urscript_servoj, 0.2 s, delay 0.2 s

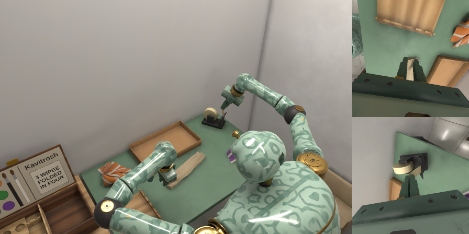R joints 103 49 -76 61 119 -89 -84, 703 -382 142, 39 24 -89, -76 -46 -46, 1. L joints 113 41 -90 117 122 -108 21, 497 150 120, 18 0 -98, 98 0 18, 16. Torso joints 200. Base. Camera -163 510 1087, 64 -43 -64, -58 -81 -4
servoj([1.7972, 0.8610, -1.3182, 1.0724, 2.0688, -1.5582, -1.4650]) # right
rq_move(252) # right
servoj([1.9761, 0.7143, -1.5790, 2.0495, 2.1377, -1.8829, 0.3703]) # left
rq_move(218) # left
set_torso([0.200])
set_base([0.000, 0.000, 0.0000])

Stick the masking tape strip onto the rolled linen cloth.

servoj([1.8386, 0.8158, -1.3204, 1.0080, 2.0903, -1.6262, -1.4491]) # right
rq_move(254) # right
set_base([0.000, 0.000, -0.0002])
